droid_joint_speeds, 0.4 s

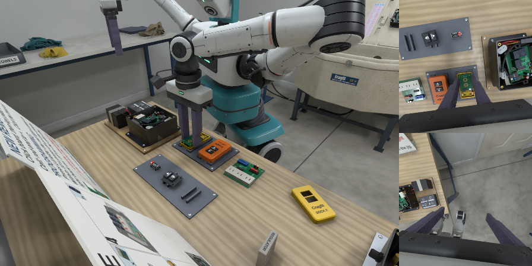R joints 141 27 -113 81 -47 100 -132, 440 -159 1103, 0 0 -100, 0 -100 0, 128. L joints -16 123 28 130 -59 77 -110, 322 287 927, 0 0 -100, 36 -93 0, 37. Torso joints 254. Base. Camera 517 820 1319, -32 -77 -55, -92 40 -2

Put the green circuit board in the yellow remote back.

[0.00, 0.00, 0.00, 0.00, 0.00, 0.00, 0.00, 0.00, 0.02, 0.00, 0.01, -0.01, 0.03, 0.02, -0.01, 0.67, 0.000, 0.000, 0.000, 0.000]
